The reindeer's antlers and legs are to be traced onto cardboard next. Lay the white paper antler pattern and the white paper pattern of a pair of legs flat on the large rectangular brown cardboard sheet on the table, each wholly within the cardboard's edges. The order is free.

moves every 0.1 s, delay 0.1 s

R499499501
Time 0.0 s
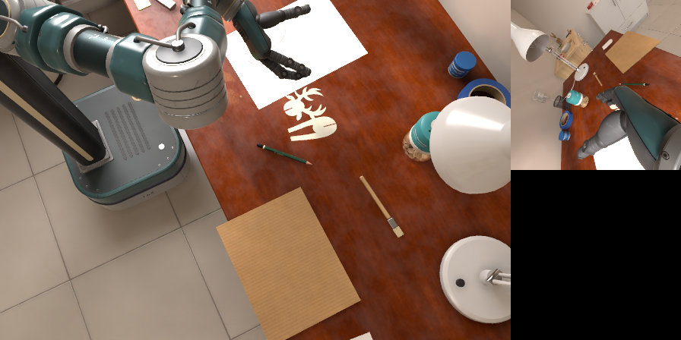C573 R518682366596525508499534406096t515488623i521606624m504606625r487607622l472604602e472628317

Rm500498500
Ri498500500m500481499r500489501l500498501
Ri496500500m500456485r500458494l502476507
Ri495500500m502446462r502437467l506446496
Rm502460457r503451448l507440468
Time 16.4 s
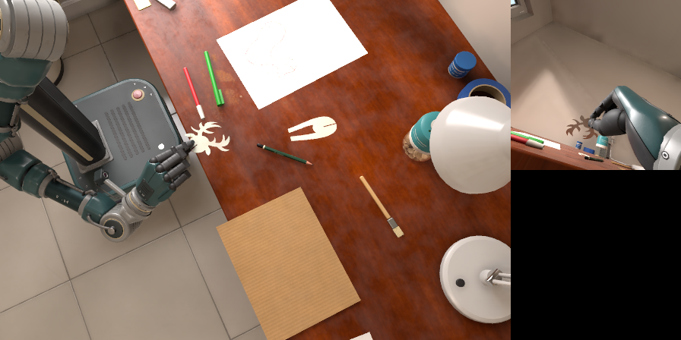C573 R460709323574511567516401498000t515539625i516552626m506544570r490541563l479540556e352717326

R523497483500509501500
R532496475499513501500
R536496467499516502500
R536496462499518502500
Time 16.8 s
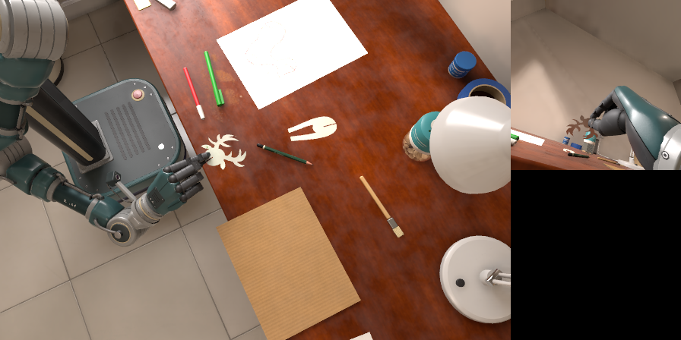C573 R472708313583512554517402496000t515539625i516552626m506544570r490541563l479540556e359721324

R535497460500519502500
R535498459499520502500
R535498459499520502500e527513498
R534498458499520503500e530513498
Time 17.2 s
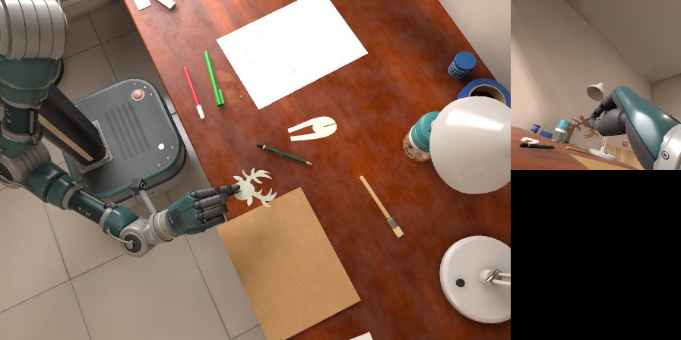C573 R487707295594515531518402492000t515539625i516552626m506544570r490541563l479540556e368725321

R534498458500520503500e531512498
R535497458500521502500e534510496
R535498459499521502500e537510497
R535498459499520502500
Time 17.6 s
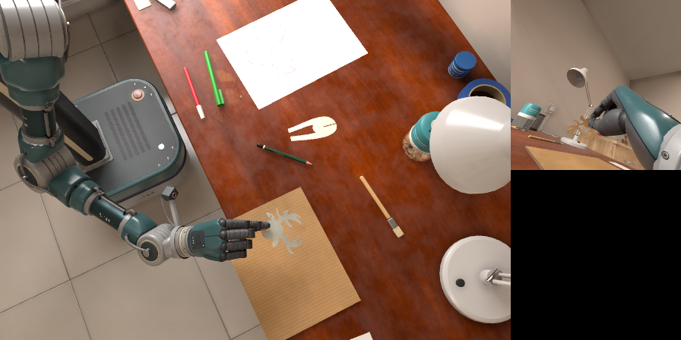C573 R499706280598517508518402488000t515539625i516552626m506544570r490541563l479540556e378728320

R534499459499520502500
R532501460500520502500
R521507469500516503500
R504514482500510503500
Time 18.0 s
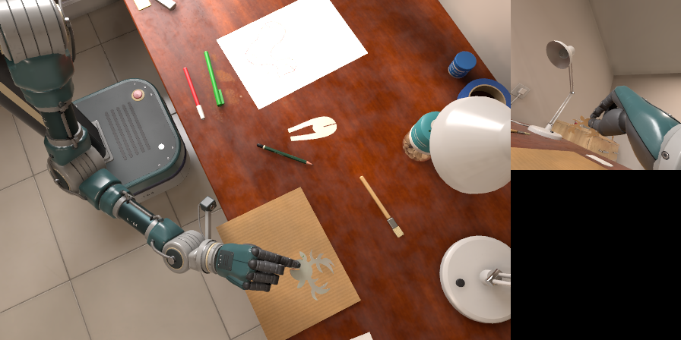C573 R512707262596520482517403484000t515539625i516552626m506544570r490541563l479540556e394731320

R490519494500505503500
R484520501
R485518503500501501500
R486517503500500501500
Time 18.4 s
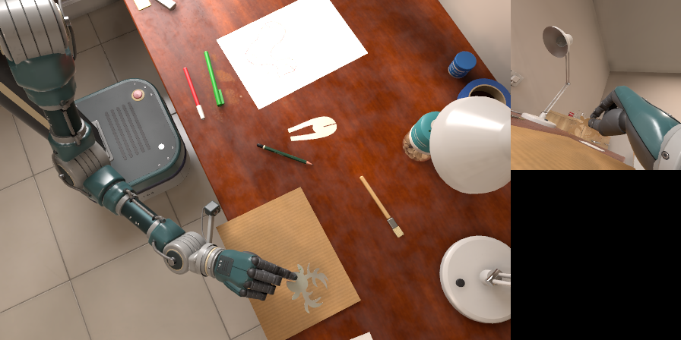C573 R509714259594523476519403483000t515539625i516552626m506544570r490541563l479540556e396733323

R489512502500500501500
hold
R498501501
hold
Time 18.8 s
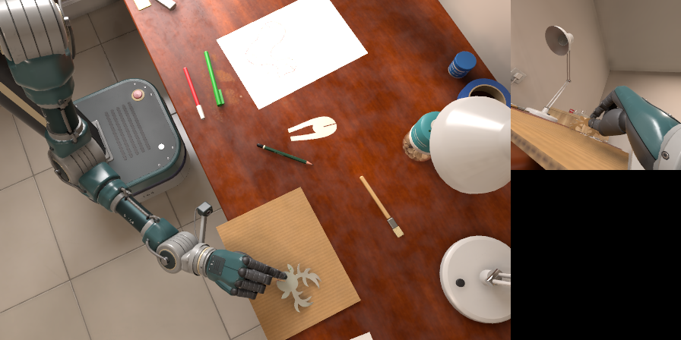C573 R505718260594524476520404482000t515539625i516552626m506544570r490541563l479540556e392734326

hold
Rt501504499i501496499m500500501
Rt501498499i500503500m500500502r500500501l500499501
Rt500492499i499510500m500500504r500500502l500500502
Rt500490499i498515500l500500502
Ri498514500r500500502l500500502
Ri499505499
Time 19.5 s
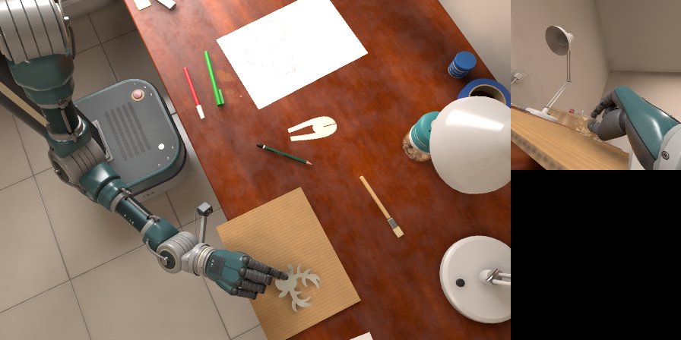C573 R505718260594524476520404482007t515531624i515563626m506544574r490541565l479540558e392734326

hold
hold
R496499502
R489499504
